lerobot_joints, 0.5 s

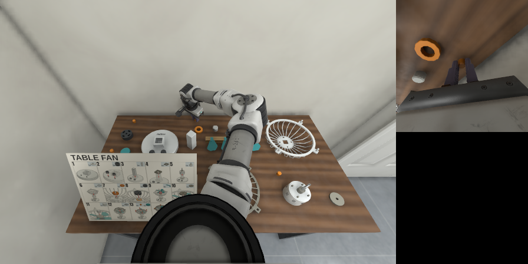R joints 29 90 -114 73 -96 65 -92, 881 13 26, 18 -14 -97, 65 76 0, 17. Torso joints 675. Base. Head 0 52. Camera 246 0 700, 62 0 -78, 0 -100 0
{"j1.pos": 29.4, "j2.pos": 90.1, "j3.pos": -114.4, "j4.pos": 72.6, "j5.pos": -96.4, "j6.pos": 65.4, "j7.pos": -92.5, "grip.pos": 15, "t1.pos": 674.7, "forward.pos": 0.0, "left.pos": 0.0, "turn_left.pos": 0.0, "pan.pos": 0.0, "tilt.pos": 51.6}

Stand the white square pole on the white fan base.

{"j1.pos": 29.2, "j2.pos": 89.5, "j3.pos": -114.7, "j4.pos": 72.1, "j5.pos": -96.8, "j6.pos": 64.9, "j7.pos": -92.4, "grip.pos": 0, "t1.pos": 674.7, "forward.pos": 0.1, "left.pos": 0.1, "turn_left.pos": 0.0, "pan.pos": -0.2, "tilt.pos": 51.4}
